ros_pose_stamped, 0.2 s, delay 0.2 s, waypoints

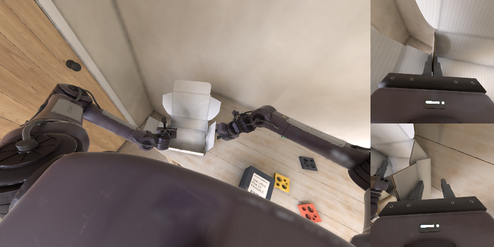R 450 -34 865, -3 45 -89, 21 -87 -45, 45. L 436 244 816, 69 22 -69, 28 -96 -3, 2. Base. Camera 119 24 1500, 48 17 -86, 34 -94 0
right_pose: {position: {x: 0.4501, y: -0.0341, z: 0.8652}, orientation: {x: -0.967, y: -0.104, z: -0.011, w: 0.233}}
right_gripper: {position: 0.0448}
left_pose: {position: {x: 0.4360, y: 0.2444, z: 0.8161}, orientation: {x: -0.910, y: -0.123, z: -0.389, w: 0.070}}
left_gripper: {position: 0.0024}
base: {forward: 0.0000, left: 0.0000, turn_left: 0.000}

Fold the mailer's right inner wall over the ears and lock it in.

right_pose: {position: {x: 0.4644, y: -0.1033, z: 0.8652}, orientation: {x: -0.967, y: -0.103, z: -0.009, w: 0.232}}
right_gripper: {position: 0.0450}
left_pose: {position: {x: 0.4411, y: 0.2303, z: 0.8111}, orientation: {x: -0.910, y: -0.119, z: -0.392, w: 0.066}}
left_gripper: {position: 0.0000}
base: {forward: 0.0000, left: 0.0005, turn_left: 0.001}
